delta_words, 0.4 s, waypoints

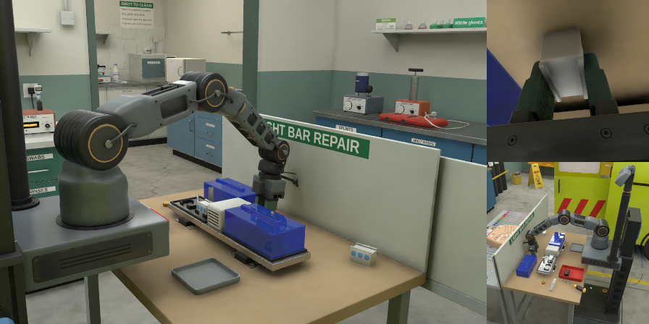R 73 479 1362, -12 99 -8, 58 0 -81, 32. Base. Camera 513, 0 23 97, 100 -2 0

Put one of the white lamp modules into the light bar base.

R left 40 up 100 away 3 ccw 26 close 5 B500500500
